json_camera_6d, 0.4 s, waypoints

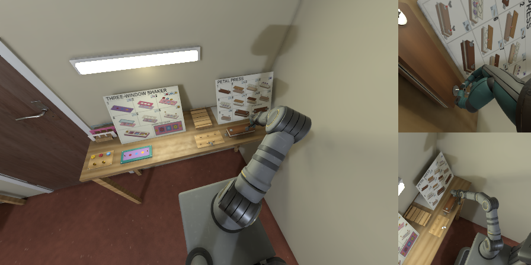R 357 -55 890, 34 51 79, -14 -80 58, 3, tips 16 27 91, 15 48 92, 5 37 56. Base. Camera 1543, 0 -62 -79
{"arm": {"position": [0.357, -0.055, 0.890], "rotation": [-0.931, 0.306, 0.199, -0.141, -0.803, 0.579], "gripper": 0.003, "thumb": [0.016, 0.027, 0.091], "index": [0.015, 0.048, 0.092], "middle": [0.005, 0.037, 0.056]}, "base": [0.000, 0.000, 0.000]}

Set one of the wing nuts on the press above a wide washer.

{"arm": {"position": [0.357, -0.053, 0.892], "rotation": [-0.915, 0.360, 0.182, -0.184, -0.775, 0.605], "gripper": 0.000, "thumb": [0.016, 0.031, 0.089], "index": [0.016, 0.043, 0.089], "middle": [0.005, 0.038, 0.055]}, "base": [0.000, 0.000, 0.000]}
